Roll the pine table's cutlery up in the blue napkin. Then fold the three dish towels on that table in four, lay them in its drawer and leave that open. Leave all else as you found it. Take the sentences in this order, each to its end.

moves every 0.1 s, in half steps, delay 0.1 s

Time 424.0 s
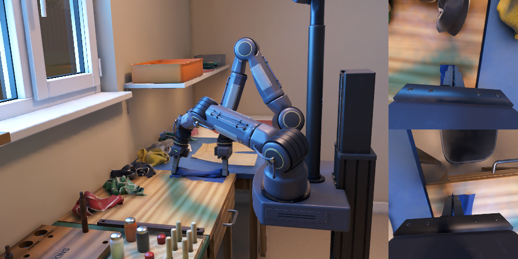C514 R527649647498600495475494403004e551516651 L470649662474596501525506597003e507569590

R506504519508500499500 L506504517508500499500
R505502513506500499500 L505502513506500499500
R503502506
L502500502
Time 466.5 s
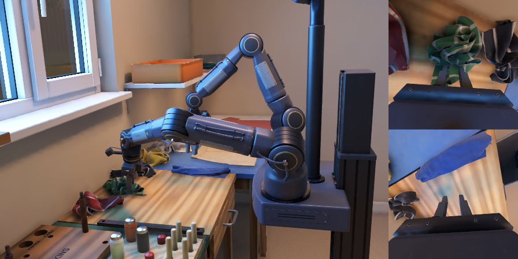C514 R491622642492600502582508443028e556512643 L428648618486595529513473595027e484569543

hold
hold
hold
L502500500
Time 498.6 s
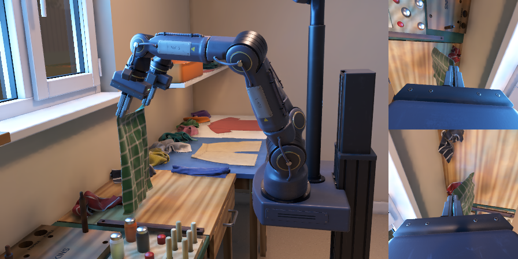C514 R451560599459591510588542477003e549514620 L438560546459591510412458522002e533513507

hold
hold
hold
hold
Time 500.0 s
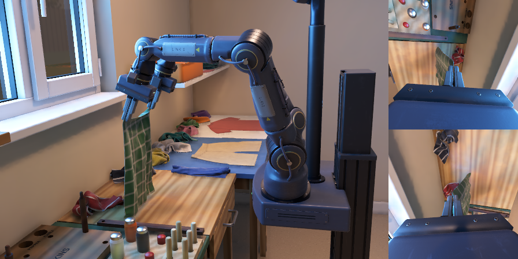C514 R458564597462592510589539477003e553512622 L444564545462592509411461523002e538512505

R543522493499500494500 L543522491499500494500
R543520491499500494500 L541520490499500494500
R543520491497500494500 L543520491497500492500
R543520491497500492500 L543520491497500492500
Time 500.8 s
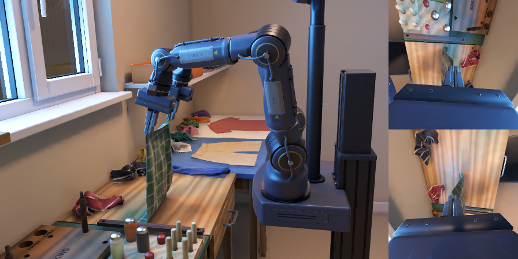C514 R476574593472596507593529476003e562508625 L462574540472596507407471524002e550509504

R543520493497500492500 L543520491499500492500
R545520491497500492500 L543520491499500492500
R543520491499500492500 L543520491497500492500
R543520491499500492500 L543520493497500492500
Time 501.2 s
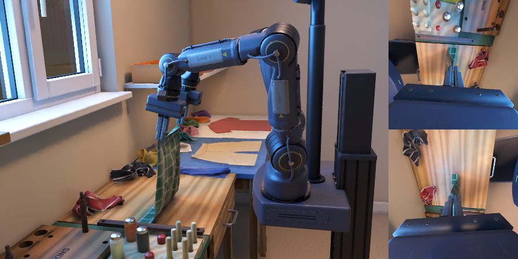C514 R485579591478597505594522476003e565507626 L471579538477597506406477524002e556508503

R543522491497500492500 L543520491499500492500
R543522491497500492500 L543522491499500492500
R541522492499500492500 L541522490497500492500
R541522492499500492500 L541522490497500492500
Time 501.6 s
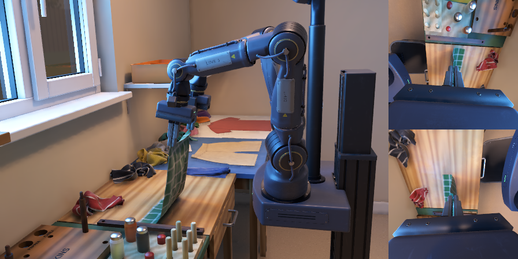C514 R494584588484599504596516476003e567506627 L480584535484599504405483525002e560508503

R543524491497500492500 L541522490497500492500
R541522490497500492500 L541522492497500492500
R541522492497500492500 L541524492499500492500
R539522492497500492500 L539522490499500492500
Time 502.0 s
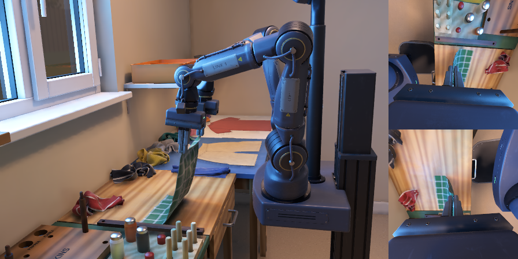C514 R503590586491600502597509475003e569506628 L490590533491600502404490525002e564508504

R533518494499500492500 L533518494497500492500
R525514495 L525512495
R514506498498500498500 L514506498
L506500501500500498500
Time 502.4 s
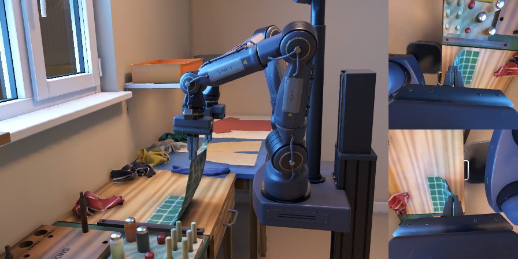C514 R508593585495600501597505475003e569506629 L495593531494600501403494525002e566508504

L502498502
hold
hold
hold
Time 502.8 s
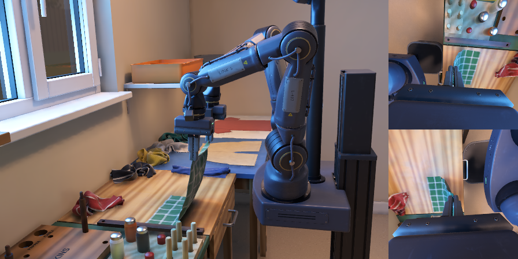C514 R508593585495600501597505475003e569506629 L495593532495600501403495525002e566508504

hold
R502500500
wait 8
R504500502 L504500500
R508508501500500498500 L508506501
R512518499500500496500 L512512499498500498500
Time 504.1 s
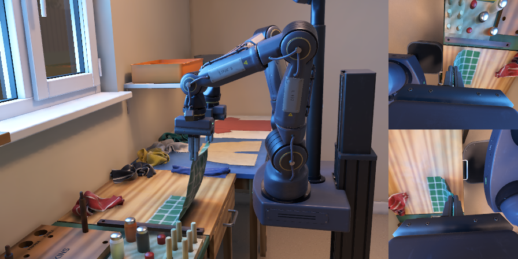C514 R509594585496600501597504475003e569506629 L495594532495600501403495525002e566508504

R518530500499500494500 L516522498499498494500
R524538501499500492500 L518530498497498490500
R524542501499500490500 L518534498497500490500
R522544500497500490500e485504486 L518538498497500490500
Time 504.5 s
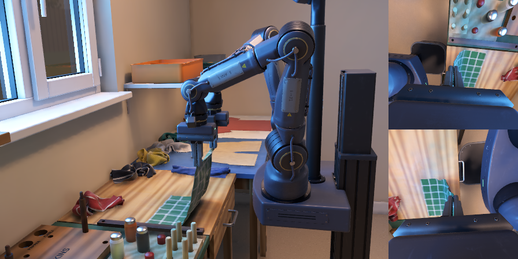C514 R513602585502600500597498475003e566507627 L498600531502600499403502524002e562508504

R520544500497500490500 L518538498497500492500
R518546500497500492500 L514540500499500492500
R516546502497500492500 L512540499499500492500
R514548504497500492500 L510542499497500492500
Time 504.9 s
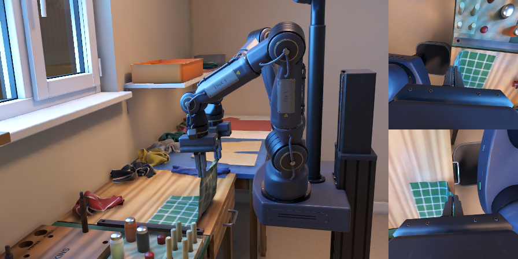C514 R517612584509600498596491475003e562508625 L501609531508600498403509524002e556508503

R510546503497500490500 L508542499497500490500
R504542502497500488500 L502540500497500488500
R487526507497500488500 L481526506497500488500
R468512513497500490500 L463510510497500490500
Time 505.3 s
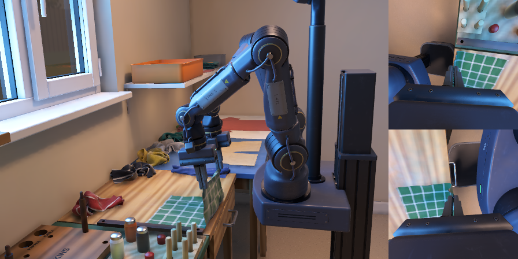C514 R516621585518598496595482476003e553512623 L500618531517598496405518524002e543511503

R458504514497500492500 L455502511497500492500e438522497
R458502514499500492500 L455502511497500494500e440524497
R458502512499500492500 L454504513497500494500
R458504512499500492500 L454504513497500492500
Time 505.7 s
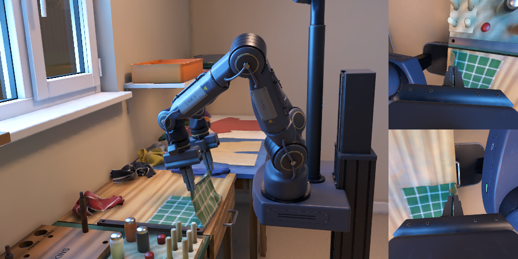C514 R507622587524597494594475476003e545516623 L490619534524597494406524524002e530516503

R460508514499498492500 L457508511497500492500
R462512512497500492500 L457514511497500492500
R460516512497500492500 L457518511497500492500
R460520512499500492500 L458520512497500492500
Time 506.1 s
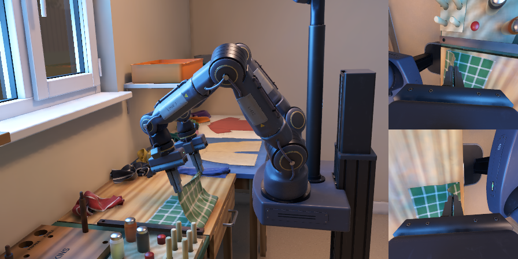C514 R496625590532595492592467477003e536523623 L479622536531595492408532523002e517523506

R464522512499500492500 L461522510497500492500
R467522510497500492500 L461524510499500492500
R465524510497500492500 L463526510499500492500
R464526512499500492500 L463528510497500494500
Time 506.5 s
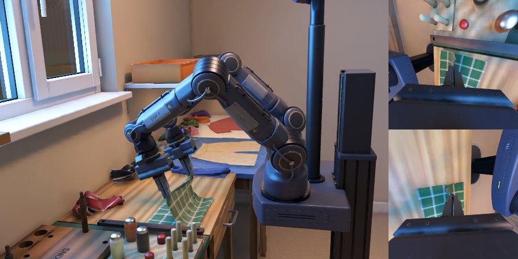C514 R489630592537592491590462478003e527532623 L471627538537592491410538522002e506531509

R466526512499500494500 L463528510497500494500
R469526511499500494500 L465528510499500494500
R471528511499500494500e469548491 L467532508498500496500
R473528509498500496500 L469532509498500496500
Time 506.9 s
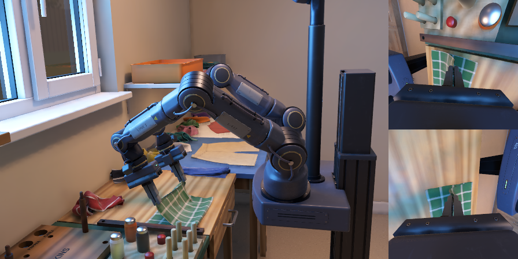C514 R481636594542590489587456478003e520541622 L462634540542590490412543522002e497541514

R479522508500500496500 L477526508498500496500
R485516506 L483518504
R494510503 L492510501
R500502502
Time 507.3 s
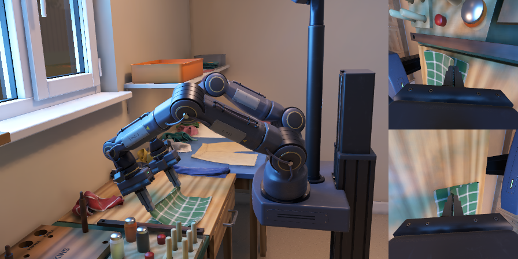C514 R478640595544589489586455478003e516547621 L458639541544589489413545522002e493547516

L502498500
hold
hold
R500502504 L500502504498502500500
R497508506498500498500 L497506506
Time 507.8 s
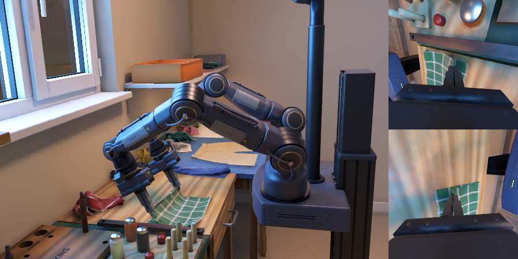C514 R477640595544589489586455478003e516548622 L458639542544589489413545522002e493547517

R493514509 L495514510498500498500
R491516509 L493520509498500496500
R491520507500500498500 L493522509
R491520507 L495522508
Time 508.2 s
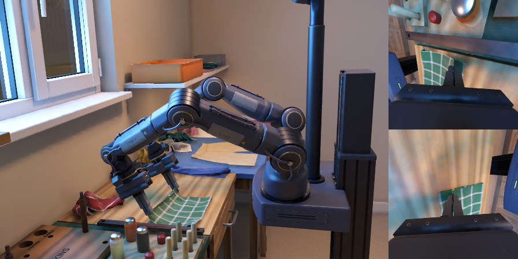C514 R475644597545588489586453478003e514552622 L456643543546588488415547521002e490552519

R493522505 L495522506
R494520503 L498524504
R498516502 L498518502
R498510502 L500512502
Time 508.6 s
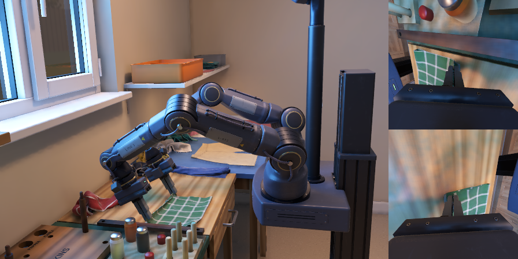C514 R473649597546588489585453478003e512557622 L455648544546588488414547522002e488555520

R500506502 L500506502
hold
L502498500
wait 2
R502496500500500502512 L502496502502500502513
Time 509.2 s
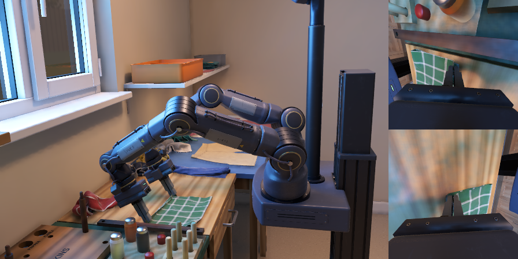C514 R473649597546588489585453478003e512557622 L455649544545588488414547522002e488556521

R500494500500500504500 L502496502502500504500
hold
R502498502
hold
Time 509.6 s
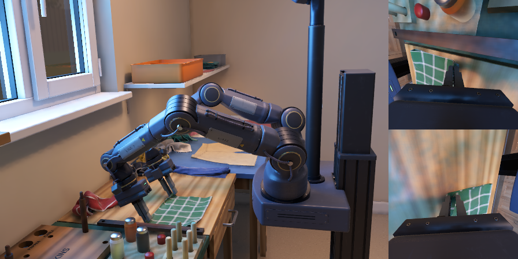C514 R473649597544589489586454478015e512556622 L455649544544589489414545522006e488555520

hold
hold
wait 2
R500500502501500506500 L500498502502502504500
R498500502503500512500 L498498502503502510500
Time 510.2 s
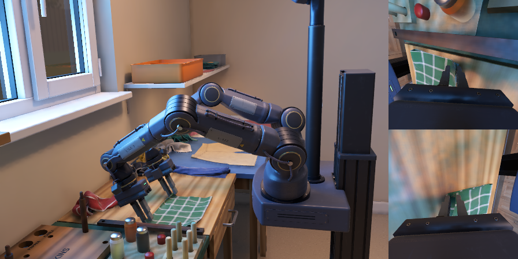C514 R473649598544589489586455478015e513555622 L455649544544589489414545522015e488555520

R494500501504500517500 L494498503504500517500
R490502503506500521500 L490500503506498523500
R483500506506500523500 L485500504506500523500
R479498508506500523500 L483498506506500521500
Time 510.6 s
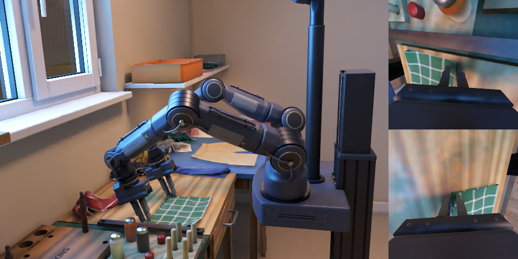C514 R471650598531595492592467477015e515550621 L453649545531595492408532523015e491549517

R475498509504500519500 L481498508506500519500
R475496507502500514503 L481496508504500517503
R479488508503500512500 L483488508503500512500
R487480509503500510500 L487478507503500510500
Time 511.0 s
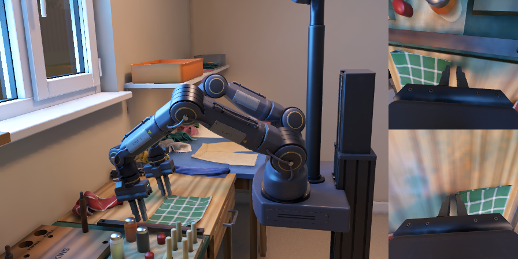C514 R465649599519598495595480476015e517547620 L448649546519598495405519525015e493547516

R493474509503500508500 L493472507501500508500
R497472508501500506500 L497472508502500504500
R499472506 L499472506502500502500
R501474506500500502500 L500472504500500502500
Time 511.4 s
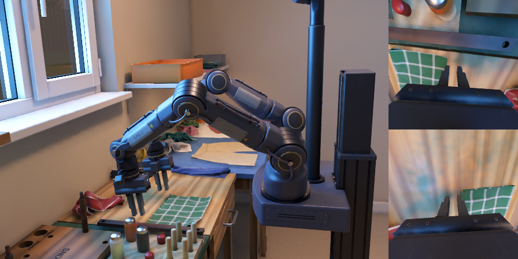C514 R463644601513599496596486476018e519543621 L446643548514599497404515525018e495543515

R502476504 L502476504
R502482504500500500503 L502482504500500500503
R502490502
hold
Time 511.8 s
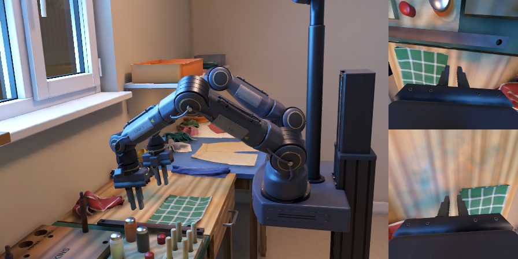C514 R463639602513599496596486476018e520541622 L446639548514599497404514525018e497541516

hold
hold
hold
hold
R511496507502506502500 L503494508500506502500
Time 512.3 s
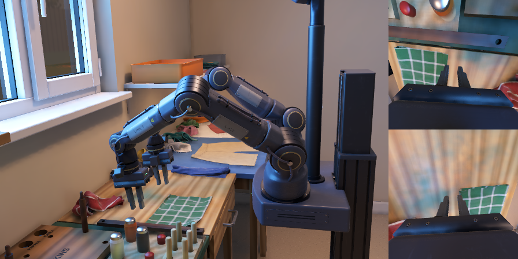C514 R463639602513599496596486476021e520541622 L446639548514599497404514525021e496541516

R522492517504514504500 L504488519502514502500
R534486524503522506500 L505482531504522502500
R541484529505528509503 L504480537504526502500
R545484527505530509500 L506480539504530502500
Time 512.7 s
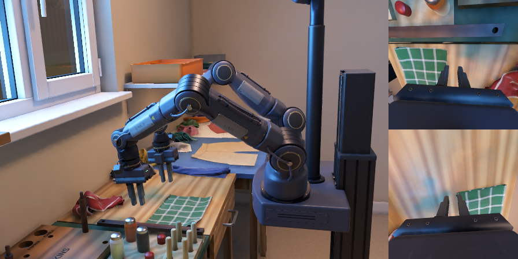C514 R469637606508600498592491461021e526533623 L446636554512599497409512539021e497540517

R546486525505532509500 L508482539504532502503
R540488518503532508500e535464490 L508486539504530500500
R541490513503532508500 L510490539504530500500
R540494504503530506500 L510492539504532500500
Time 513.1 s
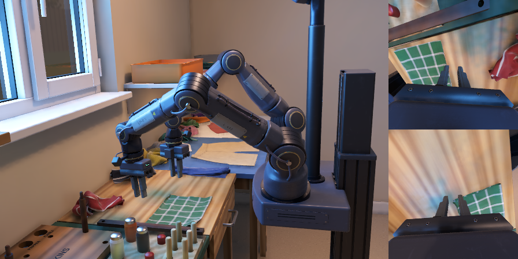C514 R478635610501600499580499440024e535524622 L448634562510599498420510560023e497540520

R538496498501530506500 L512496538502532500500
R535498494501532506500 L512498536502530502500
R535498490502532504500 L514498538504532500500
R536500488500532504500 L516498536504532500500
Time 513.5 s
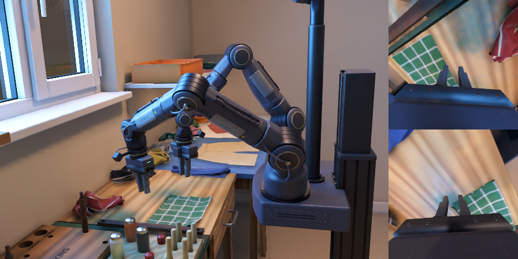C514 R486635609497600501563502423024e542519618 L450633570509600497437508577024e496541523

R536500488499530506500 L516500534504530500500
R536500486499532506500 L520502536504532500500
R536500484500532504503 L522502535504532500503
R534502484500532504500 L522502535502532500500
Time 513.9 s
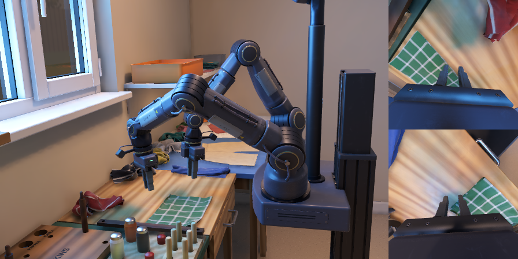C514 R493635606493600501543504410024e547516613 L454634578509600498457506590024e495541525

R534502482500532504500 L522502535502532500500
R532502483500530504500 L523502533504532500500e493512507
R528502483498530504500 L525502533504532500500
R526502481498532504500 L527504533502530500500
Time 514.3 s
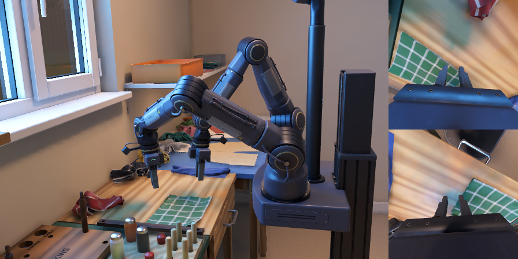C514 R500636602491600502520504402027e553515607 L459635585508600498481504598027e494543528

R524504481497532506500 L526506535502530500500
R523512476498532504500 L529514531502528500500
R519520472498532504500 L533522532504528500500
R516528466498532504500 L537528532504530500500
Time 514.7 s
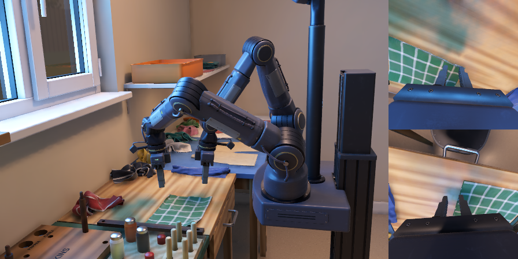C514 R504638596488599503495503400027e557516599 L465638592508600498503502600027e493544531

R514530463496530504500 L537532530502528502500
R511528469496524504500 L534530524502522502500
R508520479498518504500 L524520517502516500500
R503508488 L513510509
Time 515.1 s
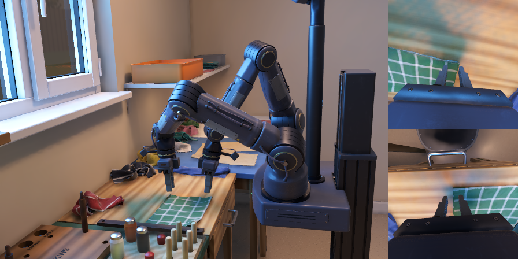C514 R506644590486599504477500403027e557520591 L471644598506600498520500598027e492547535

L506502503500502500500
hold
L502498500
hold
hold
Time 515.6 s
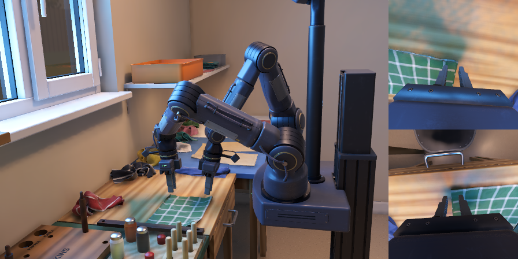C514 R506645589486599504476500403027e557520591 L472644598506600498521500598027e491547535

L500500500
R502500500 L500500498
hold
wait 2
R502504500 L502504500
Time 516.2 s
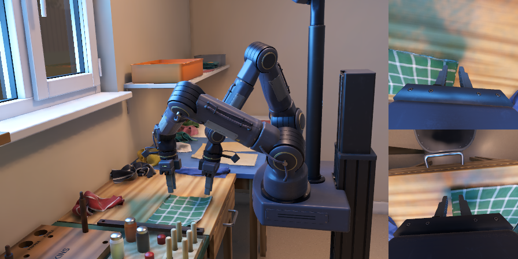C514 R506645589486599504476500403027e557520591 L472645598506600498521500598027e491547535

R502510498500502498500 L504510500
R500518496 L506518499
R500522496498500498500 L508522499
R502518498 L508520499
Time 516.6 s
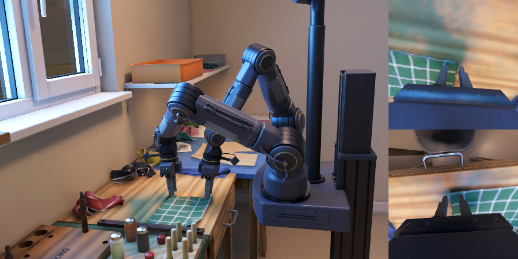C514 R506648589488599503475500403027e553523590 L473648597506600498521500598027e491549535

R500514498 L506514501
L504508500
hold
R502498500500502500500
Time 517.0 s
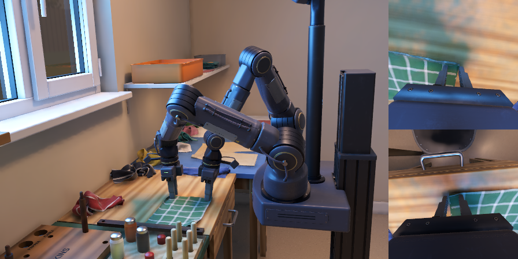C514 R506650588488599503475500403027e552524589 L473651597507600498521500598027e490550536

hold
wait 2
R502500502 L502500500
R502502502 L502502500
R502504500 L502504500
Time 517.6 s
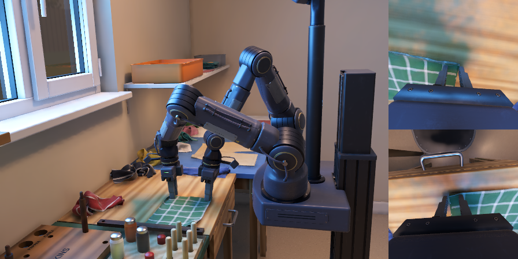C514 R506651588488599503475500403027e552524589 L473651597506600498521500598027e490550536

R500504500500500500495 L502504500500500500492
L502504500
hold
R502502500
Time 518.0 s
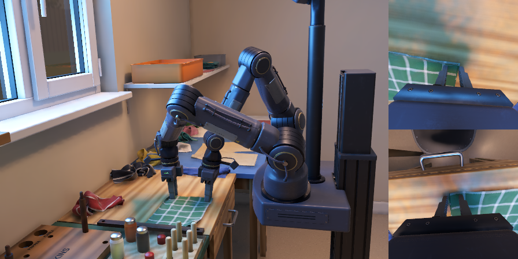C514 R506651588488599503475500403022e551525589 L473651597506600498521500598027e490550536

hold
hold
R502502502500500500493 L502504502500500500496
hold
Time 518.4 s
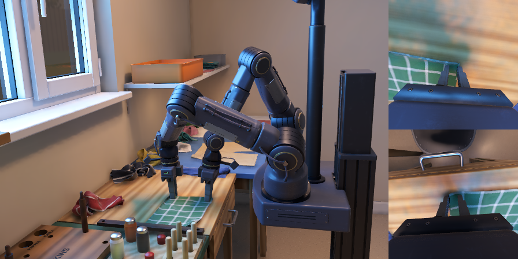C514 R506651588488599503475500403016e551525589 L473651597506600498521501598016e490550536

R502504502
hold
R502502502500500500495 L502504500502500498494
hold
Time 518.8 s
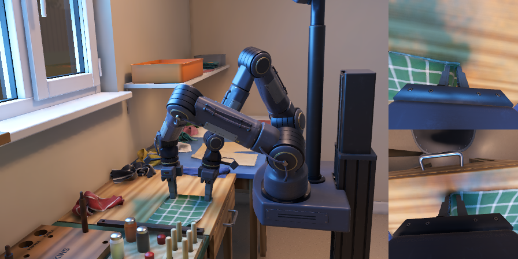C514 R506651588488599503475499403011e551525589 L473651597506600498521501598011e490550536

R504502502500500500495 L502502500500500500495
R504502500500500500495 L502502502500500500495
R504504500
L502504500
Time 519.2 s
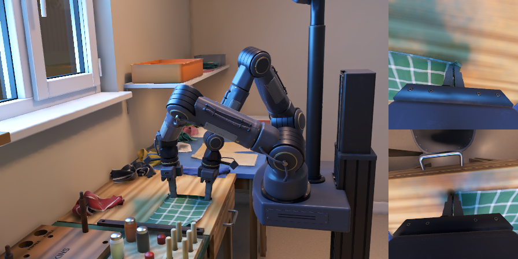C514 R506651588488599502475499403003e551524590 L473651597507600498521500598003e490550536

hold
R504502500
hold
L502502500
hold
R504504500
L502504500
hold
R504502500
hold
hold
R504504500
hold
hold
hold
R504502500
L502502500
hold
L502504500
R504504500
hold
hold
hold
hold
R504502500
hold
hold
hold
R504504500
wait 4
R504502500
hold
hold
R504504500
L502502500
hold
L502504500
R504502500
hold
hold
R504504498
hold
hold
hold
R504502500
hold
hold
L502496502497500506521
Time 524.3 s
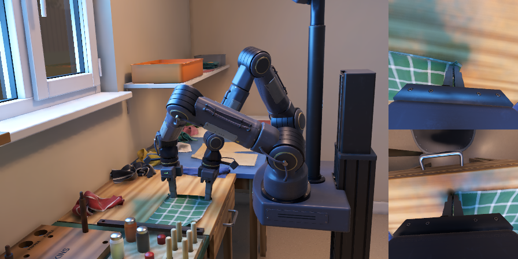C514 R506651589488599503475499403003e551524590 L473651597507600498521500598003e490550536

L504492502495502510500
hold
hold
hold
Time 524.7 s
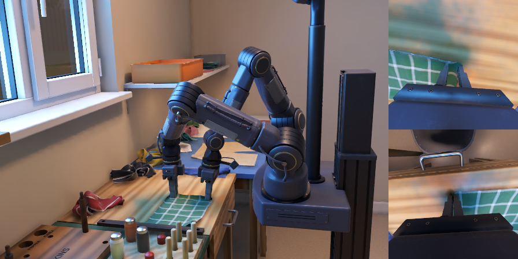C514 R506651589488599502475499403003e551524590 L473650597502600496522503598024e491548538

hold
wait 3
L504500502495500506500
L504502504493500509500
L504502504
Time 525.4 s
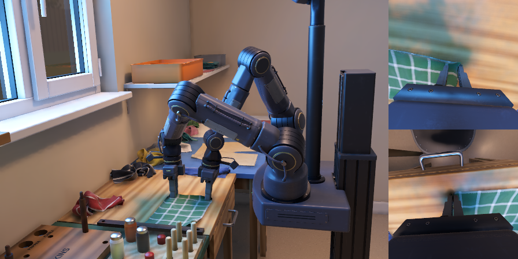C514 R506651589488599502475499403003e551524590 L474651598499600494522507597024e492547540

hold
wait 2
L502500500
L502502500
L502504498
